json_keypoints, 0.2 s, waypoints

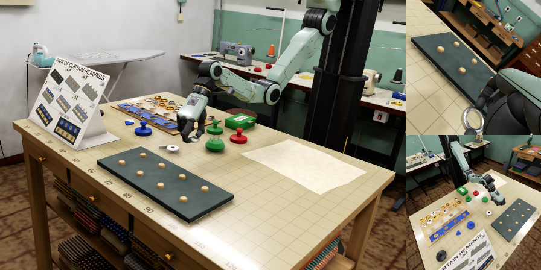R 773 177 81, -2 -1 -100, 87 49 -2, 22, tips 22 28 128, 22 85 130, 8 53 78, -13 50 70. Base. Camera 1356 1239 595, -47 -80 -37, -87 48 7
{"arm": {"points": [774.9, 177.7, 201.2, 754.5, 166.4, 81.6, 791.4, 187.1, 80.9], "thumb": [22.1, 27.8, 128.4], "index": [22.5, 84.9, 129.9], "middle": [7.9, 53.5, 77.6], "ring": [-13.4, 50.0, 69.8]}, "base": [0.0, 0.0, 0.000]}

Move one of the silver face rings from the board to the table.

{"arm": {"points": [791.4, 202.5, 180.8, 779.7, 195.3, 60.8, 803.1, 209.3, 60.8], "thumb": [22.1, 29.5, 127.6], "index": [22.4, 82.4, 129.1], "middle": [7.9, 52.5, 78.7], "ring": [-13.4, 49.3, 71.2]}, "base": [-0.2, 0.0, 0.000]}
